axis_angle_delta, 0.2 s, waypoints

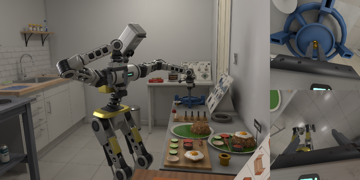R 300 -290 325, 0 0 -100, 0 -100 0, 110. L 268 604 76, 0 0 -100, -48 87 0, 14. Base. Camera 1190 -1188 534, -64 74 -19, 76 65 -4

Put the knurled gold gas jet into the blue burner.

right position: -0.1 0.0 0.0
left position: -0.1 0.0 0.0; rotation: -0.02 0.17 0.99 0.2; gripper: 0.0
base: 0.0 0.0 0.0
